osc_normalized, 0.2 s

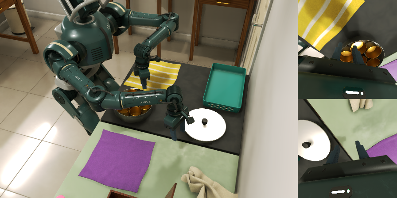R 648 -223 108, 16 -3 -99, -19 -98 0, 50. L 348 2 87, 0 0 -100, 67 -74 0, 31. Base. Camera 917 -928 1057, -36 61 -70, 88 48 -2

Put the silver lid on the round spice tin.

[0.000, 0.000, 0.000, 0.000, 0.000, 0.000, 0.09, 0.010, 0.237, -0.012, -0.003, -0.003, 0.210, 0.37, 0.000, 0.000, 0.000]
